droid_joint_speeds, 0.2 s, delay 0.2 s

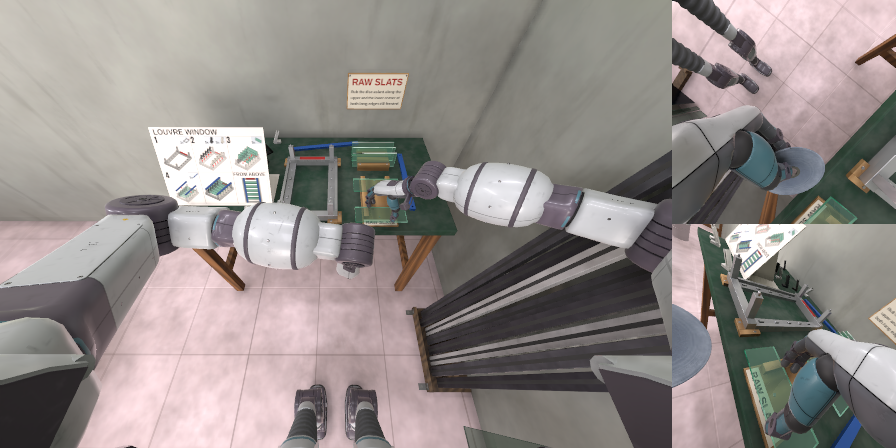R joints 73 52 -90 100 60 -37 14, 663 -175 56, 0 -1 -100, 74 68 -1, 88, tips 22 4 153, 33 112 155, 9 112 155. L joints 69 27 -97 123 38 -85 -99, 479 -57 80, 78 -25 -57, 55 -17 82, 0, tips 22 -48 152, 34 -66 155, 9 -68 154. Torso joints 555. Base. Head 0 54. Camera 119 0 725, 58 0 -81, 0 -100 0

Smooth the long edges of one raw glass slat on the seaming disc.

[-0.05, -0.12, 0.16, -0.33, 1.19, -0.37, -1.90, 0.26, 0.000, 0.000, 0.000, 0.000, 0.000, 0.000, 0.000, 0.000, 0.000, 0.00, 0.00, 0.00, 0.00, 0.00, 0.00, 0.00, 1.00, 0.000, 0.000, 0.000, 0.000, 0.000, 0.000, 0.000, 0.000, 0.000, 0.000, 0.000, 0.000, 0.00, 0.00, 0.00]
